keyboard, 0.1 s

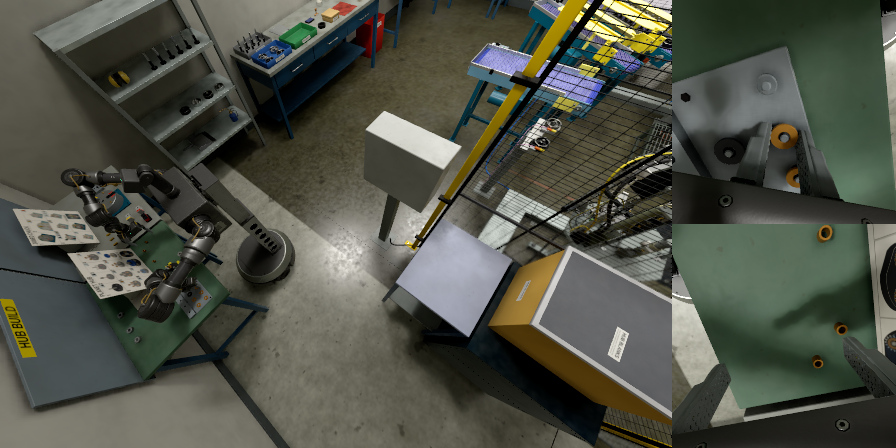R -1383 1269 554, 0 100 0, -65 0 -76, 110. L -992 1360 249, 0 100 0, 94 0 33, 25. Base. Camera 2245, -8 90 43, 100 9 0

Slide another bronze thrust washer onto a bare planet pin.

L> x12
